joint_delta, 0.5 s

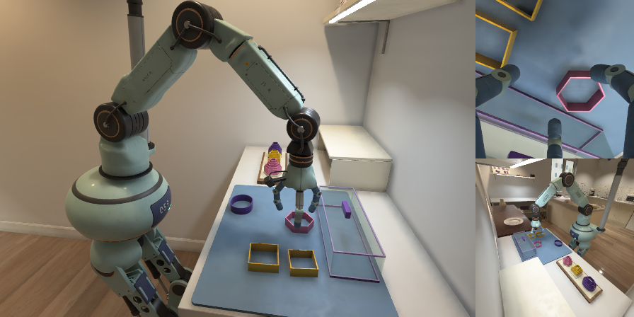R joints 10 37 93 2 44 -103, 522 -91 100, -1 1 -100, -3 100 1, 85, tips 0 -50 146, 43 25 147, -44 25 147. Torso joints 300. Base. Camera 476 -740 525, -16 91 -38, 99 17 -2

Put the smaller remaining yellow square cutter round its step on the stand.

R591565408505528368501t500499500i501500499m500500500 B500500500
